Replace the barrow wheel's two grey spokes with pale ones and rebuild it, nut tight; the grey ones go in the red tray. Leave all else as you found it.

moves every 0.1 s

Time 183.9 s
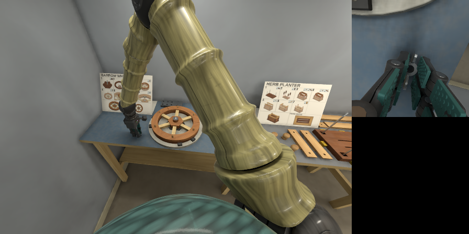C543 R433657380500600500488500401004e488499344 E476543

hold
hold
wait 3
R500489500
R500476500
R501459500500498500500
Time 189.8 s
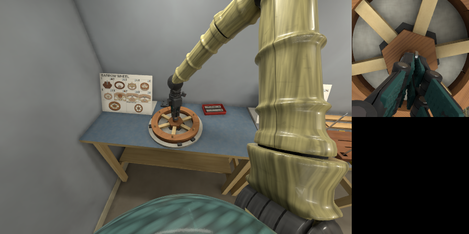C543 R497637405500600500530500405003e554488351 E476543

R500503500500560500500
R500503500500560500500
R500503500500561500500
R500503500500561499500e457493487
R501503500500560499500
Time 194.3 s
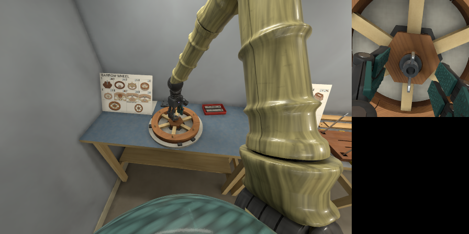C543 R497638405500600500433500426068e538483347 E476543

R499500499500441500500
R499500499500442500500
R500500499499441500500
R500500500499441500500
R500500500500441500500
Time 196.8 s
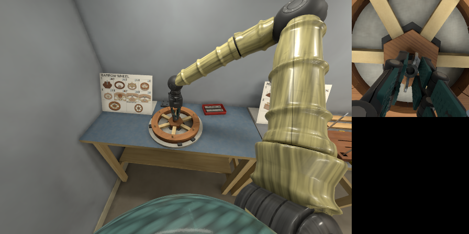C543 R497638405500600500600500505018e584510361 E476543

R499499499500556500500e478478493
R499499499500556500500
R500499499500557500500
R500499500500558500500
R499499499500558499500e465477490
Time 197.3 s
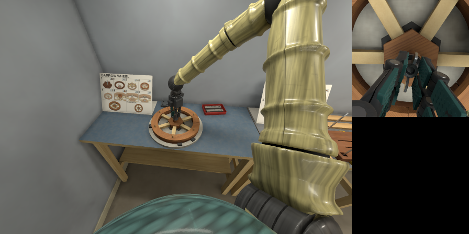C543 R497638405499600500552501415018e570497356 E476543

R499499499500559499500
R500499500500559500500
R500499500500559500500
R500499500500560499500
R500499500500559499500
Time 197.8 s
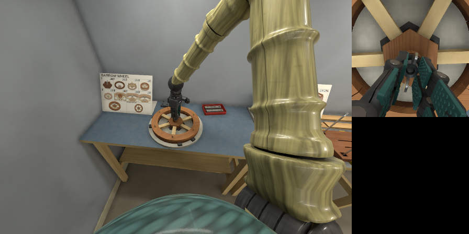C543 R497639405499600500446500416018e548486350 E476543

R500499500500559499500
R500499500500559499500
R500499500500559499500
R500499500500559500500
R501499500500559500500e461497486
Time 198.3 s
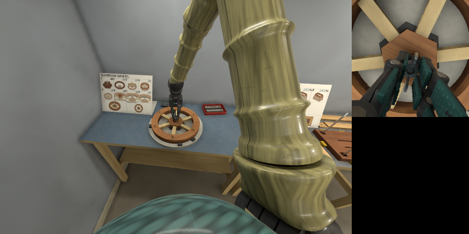C543 R497639405499600500401499512018e525481343 E476543

R501499500500560499500
R500499500500559499500
R500499500500559499500
R500499500500559499500e457505486
R501499500500559499500
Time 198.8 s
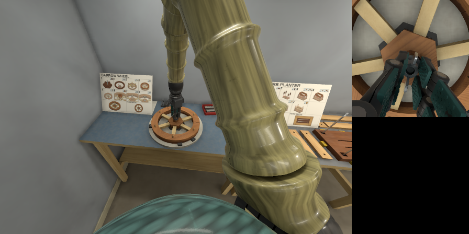C543 R497639405499600500468500595018e502483336 E476543

R501499500501559499500
R500499499501559499500
R500499500501559499500
R500499500500548499500
R500499500500524499500
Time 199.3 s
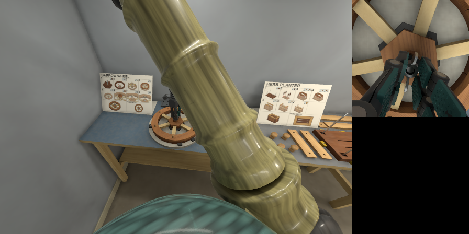C543 R497639405500600499561501579018e480490328 E476543

hold
R501498500501500500500
hold
hold
hold
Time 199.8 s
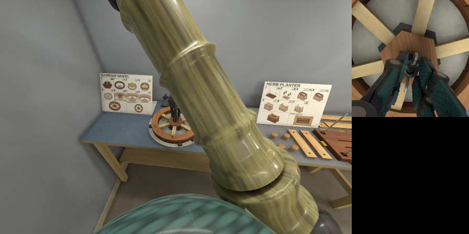C543 R497639405500600500563500578018e479491328 E476543

R500497500500500500516e505496500
R500495500500496500540e512492501
R501496500501475500540e524487505
R500499499500453500536e535485511
R500500499500443500500
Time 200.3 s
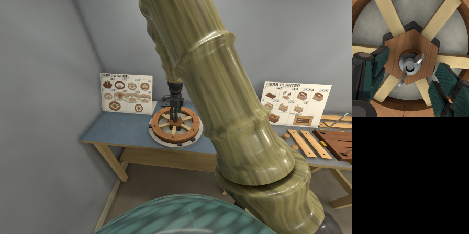C543 R497637405500600500520500598068e488486330 E476543

R500501500500441500500
R500500499500440500500
R499499499500441500500
R499500499500441500500
R500500500499441500500
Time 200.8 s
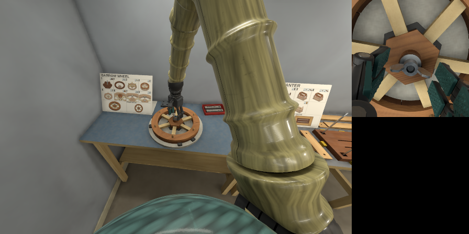C543 R497638405500600501420500560068e511481338 E476543

R500500500499441500500e544500515
R500500500500442500500
R500499499500442500500
R499499499500441500500
R499500500500441500500e545509515
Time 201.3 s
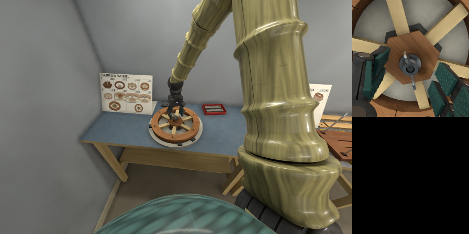C543 R497637405500600500411500454068e534482345 E476543

R500501500500441500500
R500500500500442500500
R499500499500441500500
R499500499500441500500
R499500499500442500500
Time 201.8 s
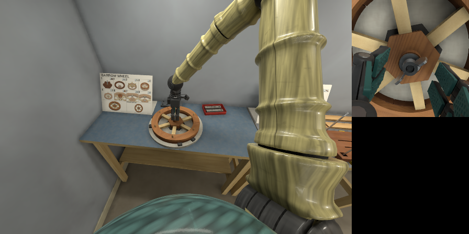C543 R497637405500600500503500400068e557489352 E476543

R500500500499441500500e544525514
R500500500499441500500
R500500500500442501500
R499500499500443500500
R499500499500445500500e527524509
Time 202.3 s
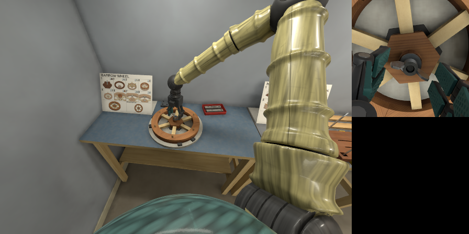C543 R497637405500600500590500457068e577502358 E476543

R499500500500446500500
R500500500500446500500
R500500499500446500500e520522506
R499500499500447501500
R499500500500447500500
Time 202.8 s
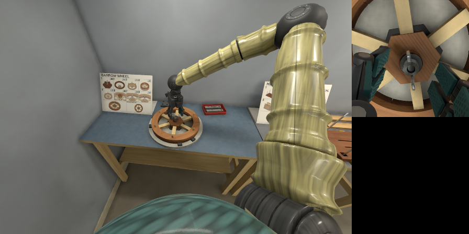C543 R497637405500600500584500554068e589514362 E476543

R499500500500455500460
R499500500500475500460e508511503
R500500499500493500460
R500499499500500500460
R499499500500501500473
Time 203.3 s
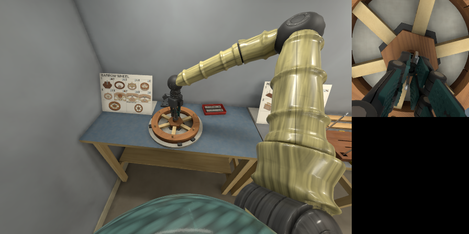C543 R497637405500600500563500578004e592519363 E476543

hold
hold
hold
R499500499500508500500
R499500499500529500500
R499500499500547500500
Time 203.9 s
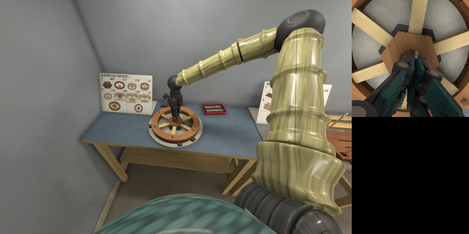C543 R497638405500600500576500565003e590517363 E476543

R499500499500554500500e486483495
R499500500500554500500
R500500500500554500500
R500500500500554500500e480479494
R500500500500555500500
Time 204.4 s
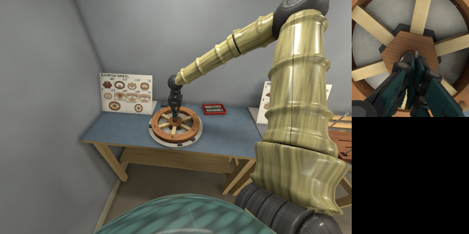C543 R497637405500600500595500469003e581506360 E476543

R500500500500556500500e474477492
R500500500500557499500
R500500499500559499500e467476490
R500500499500559500500
R500500499500559500500
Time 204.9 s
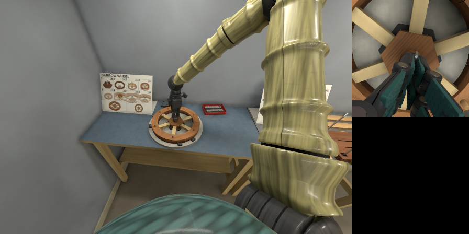C543 R497638405499600500517500401003e565494355 E476543

R500500500500559499500
R500500500500560499500
R500499500500560500500
R500499500500559500500
R500499500500559499500e457489486
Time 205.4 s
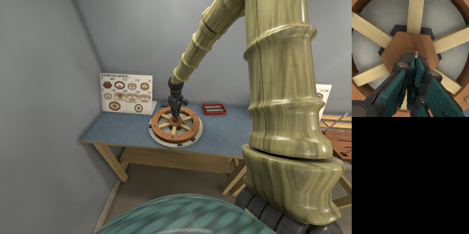C543 R497638405499600500419499442003e541484347 E476543

R500499499500559499500
R500499499500559499500
R501499500500559499500
R500499500500559499500
R500499500500559500500
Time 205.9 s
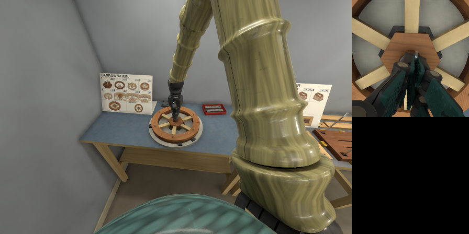C543 R497638405500600500413500549003e518481340 E476543

R500499499500559500500
R501499499500559499500
R500499500500559499500e457507485
R500499500500559499500
R500499500501559499500
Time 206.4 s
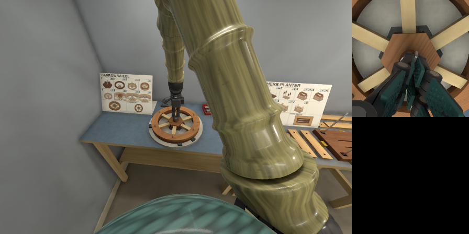C543 R497638405499600499505501600003e496484333 E476543

R500499500501559499500
R500499500501544499500
R500499500500520499500
hold
hold
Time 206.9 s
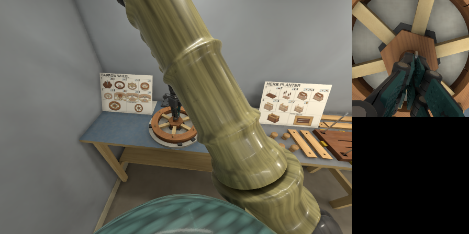C543 R497638405500600499563500578003e481489328 E476543

R501499500501500500528
hold
hold
hold
R499500499500499500534
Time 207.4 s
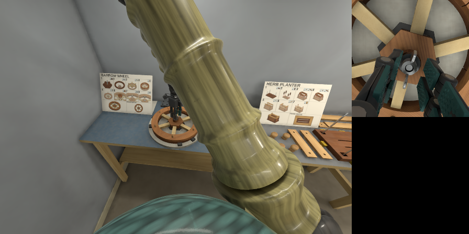C543 R497638405500600500563500578034e482489328 E476543

R499500499500484500500
R500500499500461500500
R501500500500446500500
R501500500499441500500e545486516
R500500500499440500500
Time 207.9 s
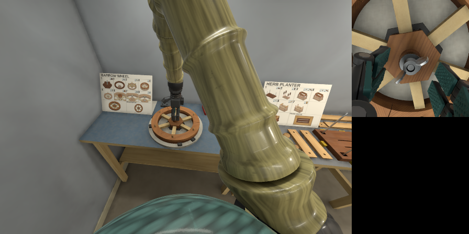C543 R497638405500600500495500600068e497483333 E476543

R499499500500440500500
R499500499500441500500
R499500500500441500500
R500500500500441500500
R500500500500442500500
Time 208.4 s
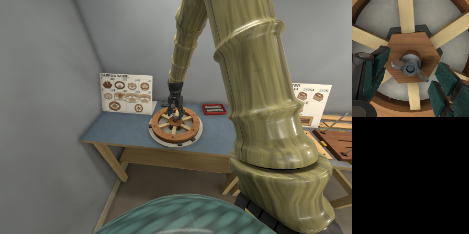C543 R497638405500600500408500539068e519481341 E476543

R499499499500441500500e545503514
R499499499500441500500
R500500500499441500500
R500501500499441500500
R499500500500442500500
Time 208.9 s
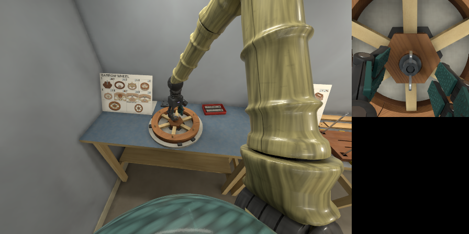C543 R497638405500600500425500434068e543484348 E476543

R499500499500441500500
R499500499500441500500e546519515
R500500499500441500500
R500500500500441500500
R499500500500441500500
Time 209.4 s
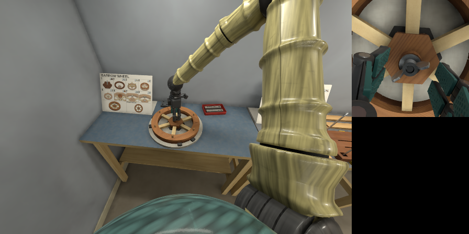C543 R497638405500600500527500404068e565495355 E476543

R499500499499442500500
R500500499499443500500e534527510
R500500500500445501500
R500501500500445501500
R499500500500446500500
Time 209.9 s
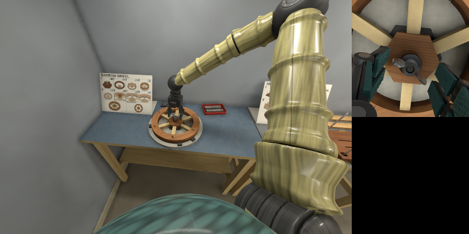C543 R497638405500600500598500478068e582508360 E476543

R498500499500447500500e519521507
R499499499500446500500
R500500499500446500500
R500500500500449500460e515518504
R499500500500467500460
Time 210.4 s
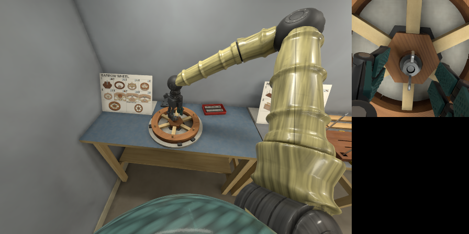C543 R497638405500600500571500571067e591518363 E476543

R500500500500488500460
R499499499500498500460
R499500499500500500474
hold
hold
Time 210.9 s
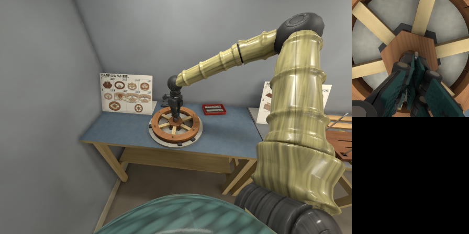C543 R497638405500600500563500578003e592519363 E476543

hold
R499499499500503500500
R499499499500521500500
R500500499500541500500e491488497
R499500499500551500500
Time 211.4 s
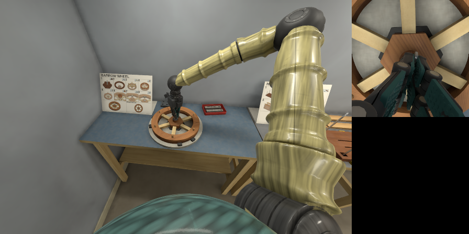C543 R497638405500600500589500547003e590516363 E476543

R499499499500554500500
R500500499500555500500e483481495
R500500499500554500500
R500499499500554500500
R499500499500556499500e475477492
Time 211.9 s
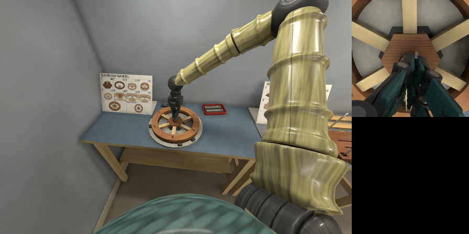C543 R497638405499600500586501448003e580505360 E476543

R499499499500557499500
R500499500500558500500
R500499500500559500500
R500499499500560499500e462477489
R499500499500559499500
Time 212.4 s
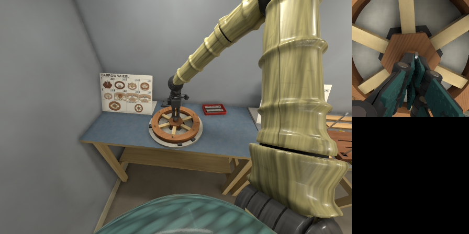C543 R497638405499600500492500400003e563493354 E476543

R500499500500559500500
R500499500500559500500
R500499500500560499500
R500499500500560499500
R500499500500559499500
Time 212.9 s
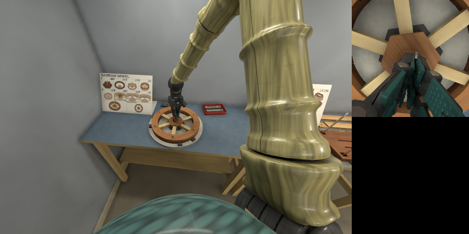C543 R497638405499600500407499464003e540484347 E476543

R500499500500559499500
R500499500500560499500e458494486
R500499500500559499500
R501499500500559499500
R501499500501559499500
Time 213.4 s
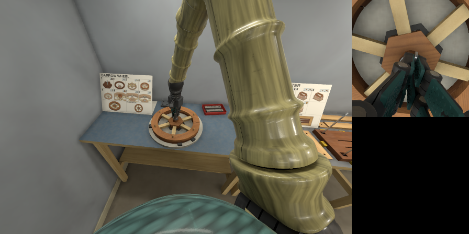C543 R497638405499600499427500568003e517481340 E476543

R500499500501559499500
R500499500501559499500
R500499500501559499500
R501499500500559499500e455510484
R501499500500559499500
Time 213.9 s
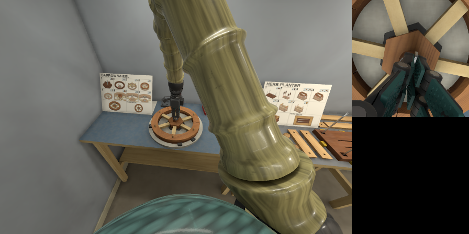C543 R497638405499600499530501595003e494484333 E476543

R500499500500552499500
R500499500501530498500
hold
hold
R501499500500500500528
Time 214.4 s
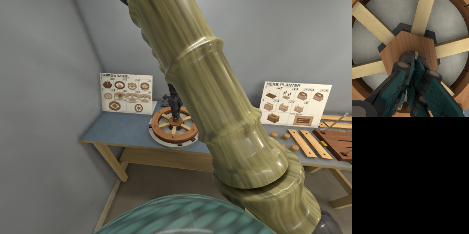C543 R497639405500600500563500578003e482489329 E476543

hold
hold
hold
R500500499500499500534
R500500499500482500500
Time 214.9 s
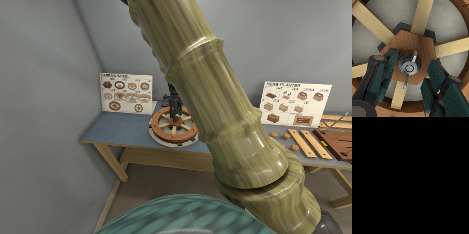C543 R497638405500600500560500580057e483488329 E476543

R500500499500458500500e533487511
R501500500500444500500
R501500500500441500500
R499500500500440500500
R498499500499441500500
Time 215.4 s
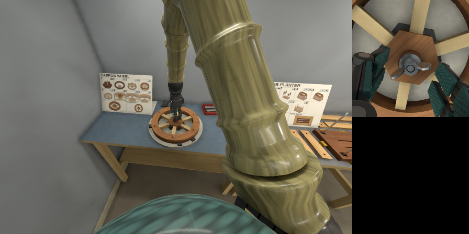C543 R497638405500600500460500592068e503482335 E476543

R500499500499441500500
R501500499500441500500e544497515
R500500499500442500500
R499500500500442500500
R499500500500441500500
